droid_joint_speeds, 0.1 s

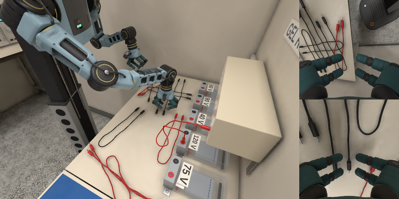R joints 42 9 -58 58 40 -80 52, 504 -83 20, 0 0 -100, 98 -21 0, 24, tips 19 -20 110, 19 20 109, -19 20 109, -19 -20 109. L joints -14 25 -20 135 16 -98 4, 332 165 131, 22 -10 -97, -84 48 -24, 24, tips 19 20 109, 19 -20 109, -19 -20 109, -19 21 109. Torso joints 883. Base. Camera 466 -704 580, -6 78 -63, 100 6 -2

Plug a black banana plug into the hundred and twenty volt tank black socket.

[-0.01, -0.12, -0.03, -0.24, -0.04, 0.14, -0.04, 0.79, 0.000, 0.000, 0.000, 0.000, 0.000, 0.000, 0.000, 0.000, 0.000, 0.000, 0.000, 0.000, 0.00, 0.00, 0.00, 0.00, 0.00, 0.00, 0.00, 0.79, 0.000, 0.000, 0.000, 0.000, 0.000, 0.000, 0.000, 0.000, 0.000, 0.000, 0.000, 0.000, 0.000, 0.000, 0.000, 0.00]
